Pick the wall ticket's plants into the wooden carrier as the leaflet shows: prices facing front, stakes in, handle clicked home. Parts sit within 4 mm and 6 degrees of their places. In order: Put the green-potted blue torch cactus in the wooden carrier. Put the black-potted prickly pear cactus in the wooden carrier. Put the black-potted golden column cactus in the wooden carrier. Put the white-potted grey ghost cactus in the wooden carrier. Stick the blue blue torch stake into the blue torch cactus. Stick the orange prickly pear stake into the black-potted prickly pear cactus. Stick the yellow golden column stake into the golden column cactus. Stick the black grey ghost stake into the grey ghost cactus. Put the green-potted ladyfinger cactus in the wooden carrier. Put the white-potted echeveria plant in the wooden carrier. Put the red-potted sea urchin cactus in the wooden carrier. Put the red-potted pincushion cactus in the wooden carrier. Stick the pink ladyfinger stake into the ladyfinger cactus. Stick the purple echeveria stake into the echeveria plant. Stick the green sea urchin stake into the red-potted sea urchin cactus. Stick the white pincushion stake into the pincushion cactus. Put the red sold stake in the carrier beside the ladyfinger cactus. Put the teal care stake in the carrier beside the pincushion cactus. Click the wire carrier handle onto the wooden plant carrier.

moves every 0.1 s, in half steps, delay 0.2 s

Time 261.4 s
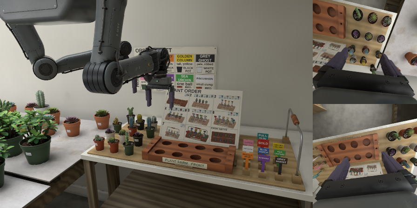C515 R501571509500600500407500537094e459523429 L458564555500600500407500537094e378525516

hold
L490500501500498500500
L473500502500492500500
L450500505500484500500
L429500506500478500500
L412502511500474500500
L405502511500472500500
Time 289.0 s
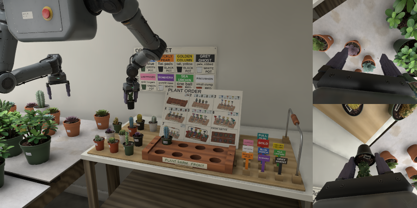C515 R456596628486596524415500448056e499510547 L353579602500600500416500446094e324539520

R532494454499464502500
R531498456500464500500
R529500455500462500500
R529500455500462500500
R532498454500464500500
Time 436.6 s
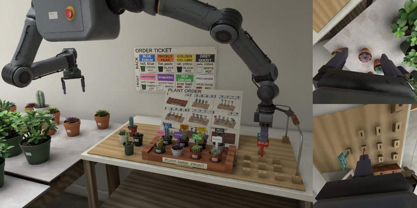C515 R612609495500600501463501407001e560489473 L377572598500600500408500461094e345532518

R492434488
R468440466
R443456446
R428476430
R425490428
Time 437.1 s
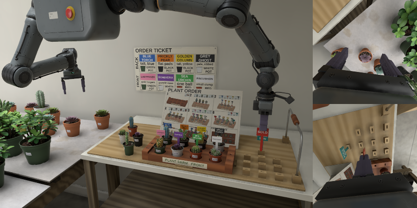C515 R605593488501600500463500407001e560473455 L377572598500600500408500461094e345532518

R421498431
R417500436
R410500450
R402502465
R399502485
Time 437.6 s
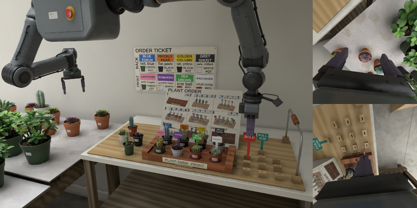C515 R585592471500600500463500407001e555462441 L377572598500600500408500461094e345532518

R398500504e488484480
R398500521
R400500532
R401502535
R404500538
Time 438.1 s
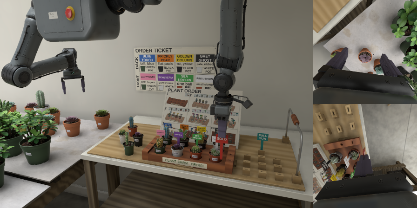C515 R557592471500600500463500407001e551456435 L377572598500600500408500461094e345532518

R403500540
R403500540
R403500540
R402500537
R402502537
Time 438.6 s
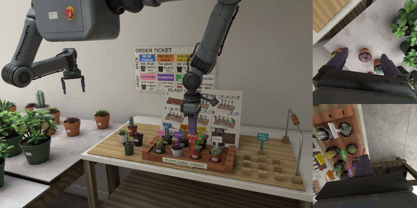C515 R527592483500600500463500407001e554464440 L377572598500600500408500461094e345532518

R402502537
R401500539e509576559
R403500540e508582574
R405500541e498592585
R403500540
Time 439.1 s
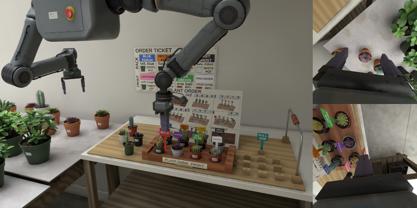C515 R500592494500600501463501407001e557483455 L377572598500600500408500461094e345532518

R408500550
R427502562
R479504571
R526508568
R535518543
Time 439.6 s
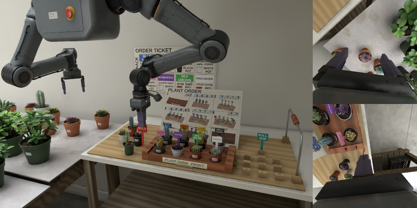C515 R480592509500600501463501407001e550508482 L377572598500600500408500461094e345532518

R519526522
R506518507
hold
hold
hold
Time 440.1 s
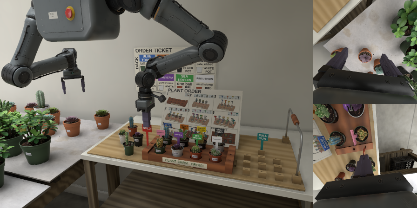C515 R485596516500600500463500407001e551507483 L377572598500600500408500461094e345532518

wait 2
R500502500
R500508500
R498512499
R498510499
R500510500
R502512501
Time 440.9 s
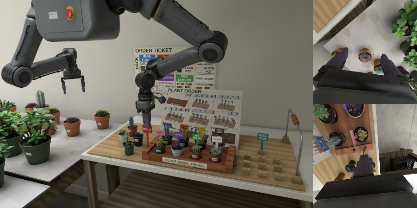C515 R485598516500600500463500407001e551508483 L377572598500600500408500461094e345532518

R500512500
R500510500
R500510500
R500510500
R500510500
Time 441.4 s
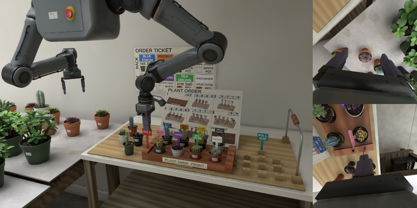C515 R485601516500600500463500407001e550508482 L377572598500600500408500461094e345532518

R500512500
R500512500e500500506
R500510500
R500510500
R500510500
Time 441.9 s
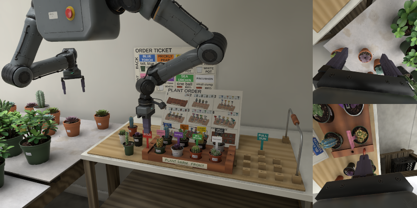C515 R485604515500600500463500407001e550508482 L377572598500600500408500461094e345532518

hold
R500500500
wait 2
R500500500500500500510
R500500500500500500508
hold
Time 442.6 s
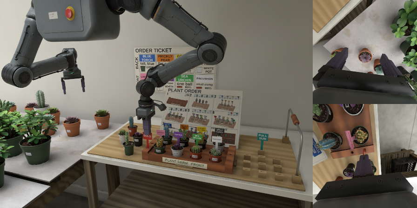C515 R485606516500600500463500407001e550509482 L377572598500600500408500461094e345532518

hold
R500492500
R504474500
R522460500500500500518
R554456499499500497500
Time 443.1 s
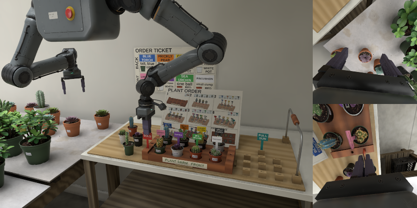C515 R485603515500600500463500407008e551508482 L377572598500600500408500461094e345532518

R584466498
R602484496497500497500
R609496495497500497500
R610500499500500496500
R612500498500500496500
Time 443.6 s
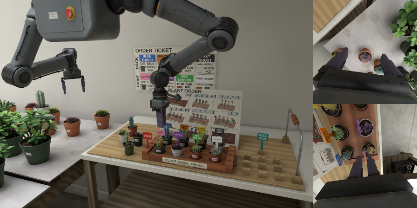C515 R508596515502600499463500407026e558493471 L377572598500600500408500461094e345532518

R610500497500500496500
R610500497500500496500
R609500495497500497500
R611500495498500495500
R612500498
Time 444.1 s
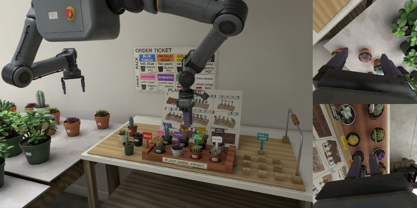C515 R539596514506600497463500407026e560481461 L377572598500600500408500461094e345532518

R610500497500500496500e503480497
R610498497498500495500
R610498497498500495500
R609500495
R610500497500500496500
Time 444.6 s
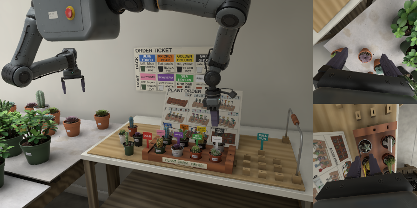C515 R570596513510599496463500407026e561477460 L377572598500600500408500461094e345532518

R610500499498500495500
R610500497498500495500
R610500497500500496500
R608502497500500496500
R600510497498500495500
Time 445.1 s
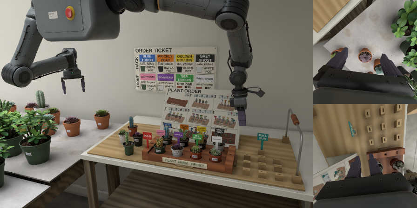C515 R597596512513599494463500407026e561479465 L377572598500600500408500461094e345532518

R580520498
R548528499
R520528497
R505516498
R502504501501500498500
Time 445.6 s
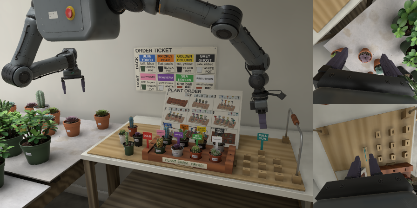C515 R618601511515599494463500407026e561487480 L377572598500600500408500461094e345532518

hold
hold
R498510499
R499520497
R499526497
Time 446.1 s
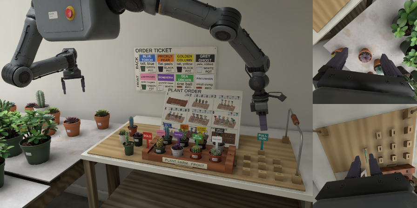C515 R619603511516599494463500407026e561488480 L377572598500600500408500461094e345532518

R500526500
R500524500
R500520500
hold
hold
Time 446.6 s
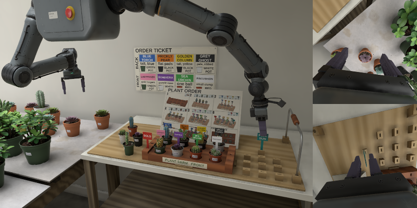C515 R618609511516599494463500407026e559492484 L377572598500600500408500461094e345532518

R500500500
R500500500500500500474
hold
hold
hold
hold
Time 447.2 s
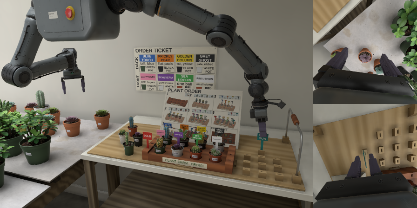C515 R618610511516599494463500407019e559493485 L377572598500600500408500461094e345532518

hold
R500498500
R501484498
R501466498e515468478
R499448497
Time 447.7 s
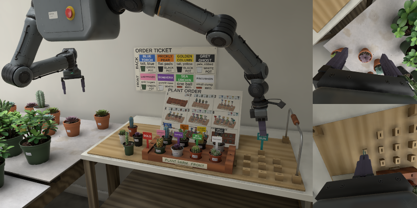C515 R618608511516599494463500407001e559492484 L377572598500600500408500461094e345532518

R490438492
R466440476
R440452462
R423474449
R417490447
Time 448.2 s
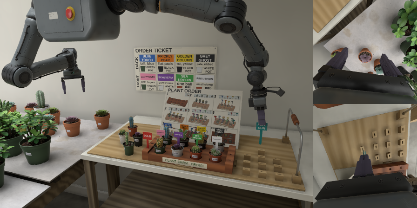C515 R613594507516598494463500407001e562481472 L377572598500600500408500461094e345532518

R414498446
R414500446
R414502446
R416502446
R421506448500500500500
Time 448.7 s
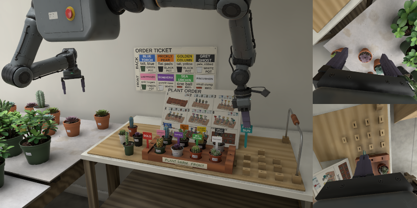C515 R590592493516598494463500407001e559470451 L377572598500600500408500461094e345532518

R432510455
R454518469
R478522485
R493514495
hold
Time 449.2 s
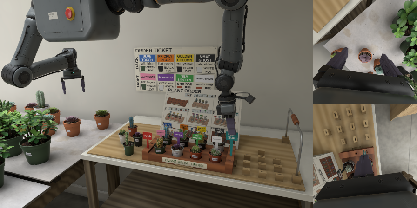C515 R572596481516598494463500407001e555465443 L377572598500600500408500461094e345532518

R500500500
hold
R500502500
R500506500
R498508499
R497510501
R500512500
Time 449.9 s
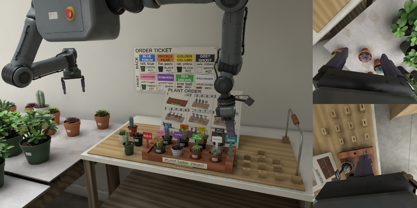C515 R572597481516598494463500407001e556466443 L377572598500600500408500461094e345532518

R500512500
R500510500
R500510500
R498512499
R498512499
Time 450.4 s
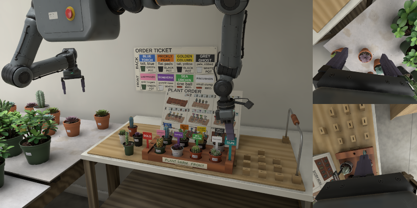C515 R572600481516598494463500407001e556468445 L377572598500600500408500461094e345532518

R500510500
R502510501
R500512500
R500512500
R500510500
